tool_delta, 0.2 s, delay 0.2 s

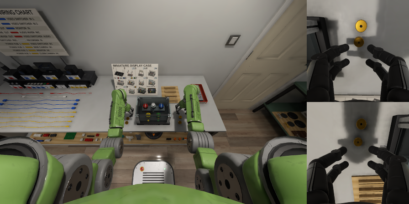R 236 734 418, -1 100 -1, -100 -1 0, 44, tips 18 -30 147, 18 30 147, -18 30 146, -18 -30 146. L -219 764 407, 0 100 0, -100 0 0, 37, tips 19 27 146, 18 -26 146, -18 -27 146, -18 27 147. Base. Head 0 55. Camera 820, 0 82 57, 100 0 0

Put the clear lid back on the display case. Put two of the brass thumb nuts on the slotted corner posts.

R499501528501499500501t500501500i500500500m500500500r500500500 L500500500500500500501t500499500i500500500m500500500r500500500 B500500500 E499500
